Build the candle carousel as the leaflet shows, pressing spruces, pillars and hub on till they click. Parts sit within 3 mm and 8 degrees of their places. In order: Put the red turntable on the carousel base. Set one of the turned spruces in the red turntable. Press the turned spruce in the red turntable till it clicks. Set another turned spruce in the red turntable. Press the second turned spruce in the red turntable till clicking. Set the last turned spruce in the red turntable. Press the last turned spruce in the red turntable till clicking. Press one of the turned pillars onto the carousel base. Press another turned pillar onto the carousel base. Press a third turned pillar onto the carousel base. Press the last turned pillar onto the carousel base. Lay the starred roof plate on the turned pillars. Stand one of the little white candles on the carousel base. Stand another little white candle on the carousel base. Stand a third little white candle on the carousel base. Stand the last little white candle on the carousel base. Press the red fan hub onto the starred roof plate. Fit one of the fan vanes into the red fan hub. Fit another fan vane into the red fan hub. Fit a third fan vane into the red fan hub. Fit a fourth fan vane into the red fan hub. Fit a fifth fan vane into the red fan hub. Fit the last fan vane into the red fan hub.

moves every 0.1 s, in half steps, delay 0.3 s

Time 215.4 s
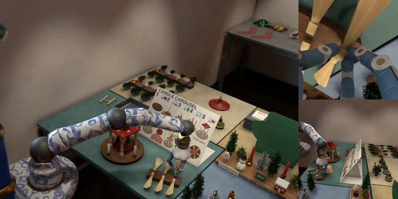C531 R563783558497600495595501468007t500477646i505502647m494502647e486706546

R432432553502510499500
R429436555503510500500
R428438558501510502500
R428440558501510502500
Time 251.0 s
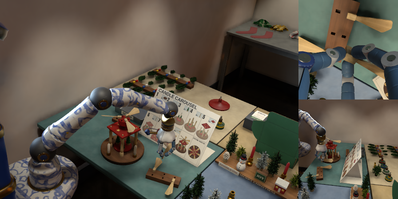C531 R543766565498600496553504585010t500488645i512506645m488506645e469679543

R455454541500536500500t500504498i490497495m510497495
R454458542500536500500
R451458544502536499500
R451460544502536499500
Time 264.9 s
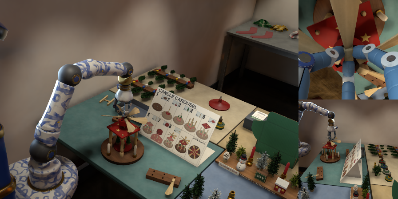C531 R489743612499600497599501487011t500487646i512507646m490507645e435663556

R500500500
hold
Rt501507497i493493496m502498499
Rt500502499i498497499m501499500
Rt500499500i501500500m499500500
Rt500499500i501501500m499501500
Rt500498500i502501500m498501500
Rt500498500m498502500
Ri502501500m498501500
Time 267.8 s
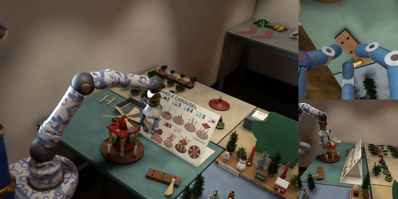C531 R528743578500600501600500503021t500481647i517510646m484509646e451667548

R568560437500490497500
R566564441502490496500
R561568445502490496500
R555574450502490496500
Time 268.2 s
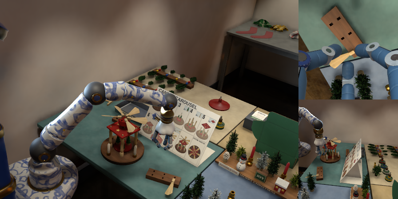C531 R544755563500600503599500511022t500481647i517510646m484509646e464675544

R538574464502492499500
R525570479
R511556492500498497500
R503542498
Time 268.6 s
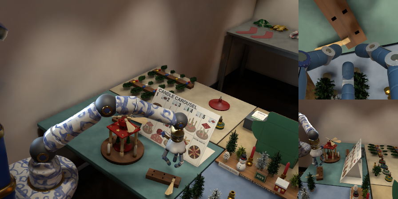C531 R556770552501600505598498518022t500481647i517510646m484509646e476686539

R500528500
R500516500
R498506501
hold
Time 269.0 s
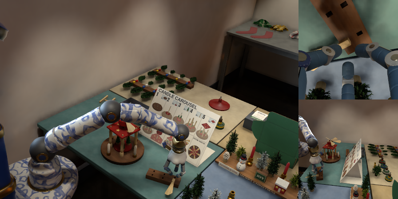C531 R558782550502600506598497520022t500481647i517510646m484509646e481692538

R500500500
hold
R500502500
R500512500498500501500
R499524498
R499530498
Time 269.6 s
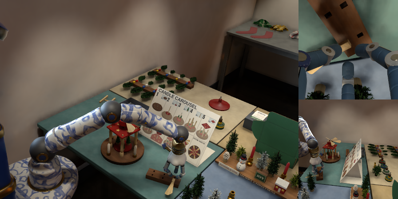C531 R559783550502600506598497520022t500481647i517510646m484509646e481692538

R497530500
R498524501
R500516500
R500508500
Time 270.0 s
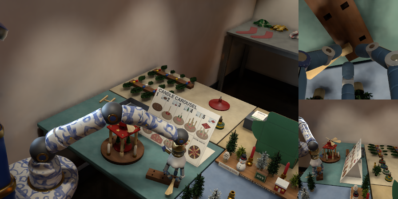C531 R558788550501600505598498520022t500481647i517510646m484509646e482694538

hold
R500500500
hold
Rt500502500i498499500m502499500
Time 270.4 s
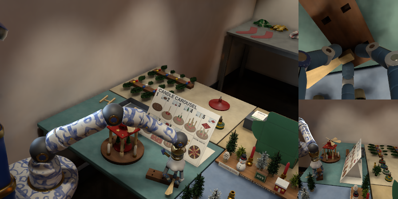C531 R558792550501600505598498520022t500481647i517510646m484509646e483696539

Rt500505500i496498500m504498500
Rm504498500
Rt500501500i498499500m501500500
Rt500502498i497498498m504497497
Rt500505497i493496496m508495495
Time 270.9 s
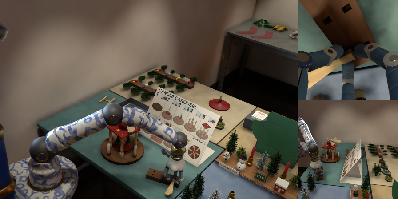C531 R558792550501600505598498520016t500485647i514508646m486508647e483696539

R500498500m507495496
R500490500i495497498m505496497
R500478500i496498498
R500460500
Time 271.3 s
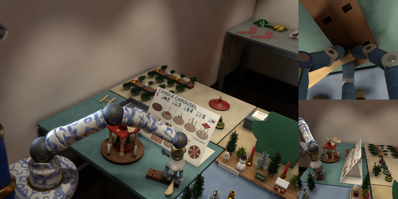C531 R558792550501600505598498520013t500485646i513507645m488508646e483696539

R497444502498500501500
R489424508498502501500
R479410515498504501500
R466406525498508501500
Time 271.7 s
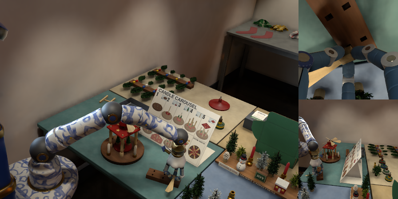C531 R558787550501600505598498520012t500485646i512507645m488507645e482694538

R455408536498508501500t500506498i496497498m506494497
R447414542498508501500t500507497i495497497m507493496
R440422547500510503500i494497497
R437430552500510503500t500507496
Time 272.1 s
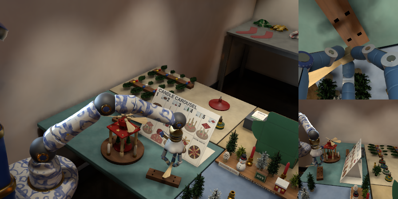C531 R553766554501600503599498516012t500485646i512507645m488507645e475685540

R433434554500508503500
R427438556500508503500
R426444558498510504500
R425448560498510504500
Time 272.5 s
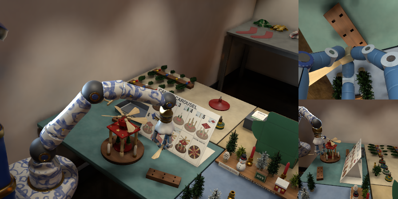C531 R539749565501600503600499509011t500486646i511507645m488507646e462673543

R424452562498508501500
R421458561498508501500
R419462562500510503500t500505498i499499499m504494497
R419468565500510503500i498498499m505493497
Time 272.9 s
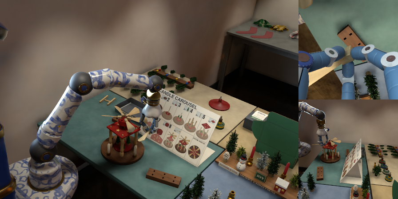C531 R523737578500600501600500502011t500486645i511507645m488507646e449666545

R419476565500508503500t500506497i496497498m506493496
R422488563500506503500t500505498i498499499m504494497
R427502556500506503500
R443516544i499499500
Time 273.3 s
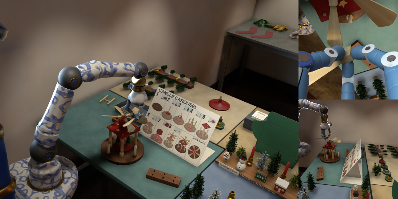C531 R505729592500600500600500495012t500485646i511506645m487507646e438661546

R463528530
R480534517
R490536507500502500500
R497528502
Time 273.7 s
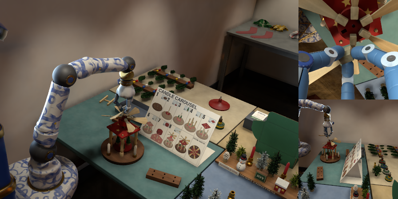C531 R492730602499600499600501491012t500485646i511507645m487506646e432659547

R500516500
R500506500
hold
hold
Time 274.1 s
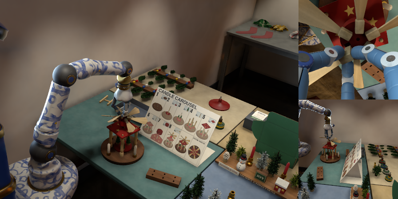C531 R489738604499600499600501491012t500485646i512507645m487506646e432660548

hold
R500502497498496501500
R500504497498494504500
R500504497500494503500t500506497
hold
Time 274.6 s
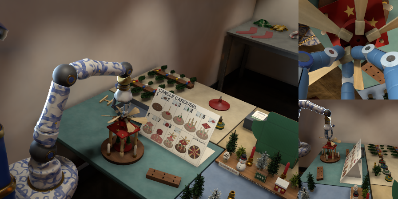C531 R488738604499600499600501491012t500485646i512507645m487506646e432660548

R502504499
R502508499
R500510500498500501500
R500510500
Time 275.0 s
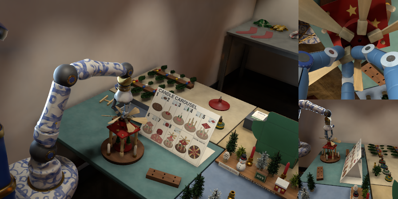C531 R488739604497600499600503494012t500485646i512507645m487507646e433660548

R500512500
R500514500
R500514500
R500512500
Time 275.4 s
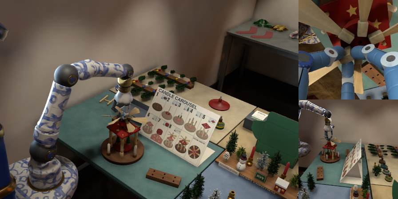C531 R489741604497600498600503494012t500485646i512507645m487507646e434660549

R500510500i500498499m505494497
R500508500
hold
hold
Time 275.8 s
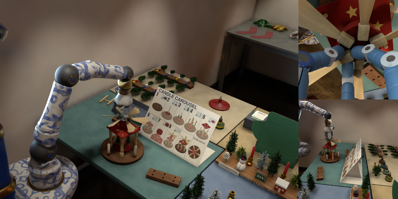C531 R489744604497600498600503494012t500485646i512507645m487507646e434661550

R500502500
hold
Rt500505498i499500500m504495498
Rt500502499m501498499
Rt500499500i501500500m499500500
Rt500498500i501500500m499501500
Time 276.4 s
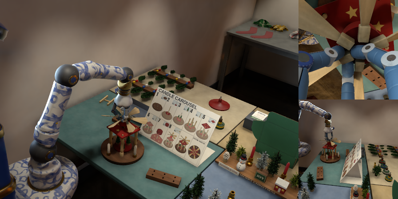C531 R489745604497600498600503494012t500485646i513506645m487507646e434661550

Rt500498500i502501500m498501500
Rt500497500i503502500m497501500
Rt500494500i507504500m494504500
Rt500487500i514509501m487508501
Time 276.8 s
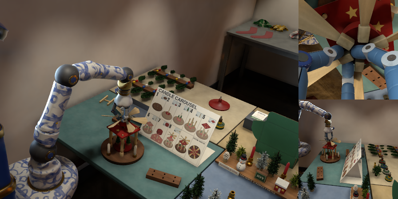C531 R489745604497600498600503494014t500484646i513506645m487507645e434661550

Rt500486501i519512502m482511502
Ri518512502m487508501
Ri518512502m496503500
Ri517511502m501500500
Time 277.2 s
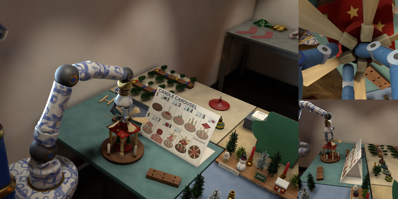C531 R488745604497600498600503494032t500474646i519510644m478512646e434661550

R502502503i517511503m502499500
R502496503i516511503
R502484503i516511504
R502466503
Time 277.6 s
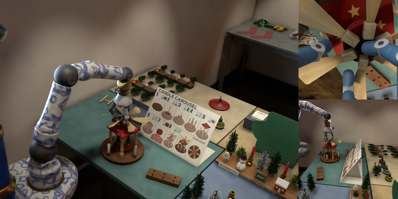C531 R488744603497600499600503494048t500467647i526514644m471517646e434660549

R502446503i512508503
R501424502i501500501
R500410500i490494499
R500420500i488492499
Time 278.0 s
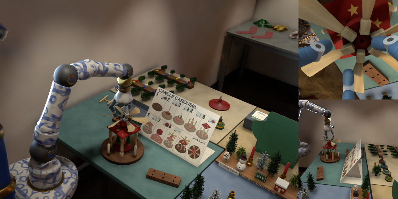C531 R488739604497600498600503494059t500467647i539524648m471517646e433660549

R500440500i491494499
R500466500
hold
hold
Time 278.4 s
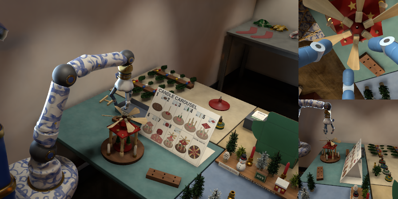C531 R489721604497600498600503494053t500467647i532519647m472517646e432659548

hold
hold
hold
hold
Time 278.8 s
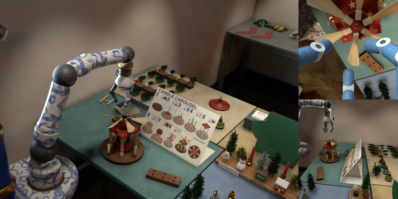C531 R489719604497600498600503494050t500467647i529517647m472517646e432660548

hold
hold
hold
hold
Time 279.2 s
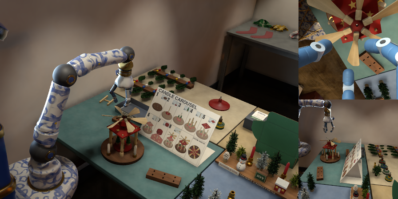C531 R489719604497600498600503494050t500467647i529517647m472517646e432660548

hold
hold
hold
hold
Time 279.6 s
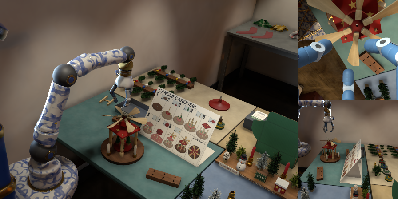C531 R489719604497600498600503494050t500467647i529517647m472517646e432660548

done
